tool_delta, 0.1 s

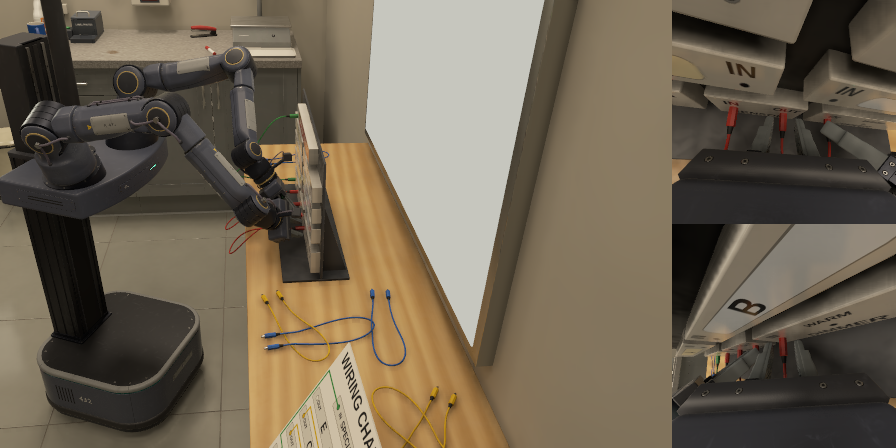R -76 894 1472, 50 60 63, 11 67 -73, 30. L -89 888 1554, 62 78 -7, 13 -20 -97, 30. Base. Camera 950, 2 51 86, 100 -4 0

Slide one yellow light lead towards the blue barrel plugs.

R492499482498500499500 L493500483 B500500500
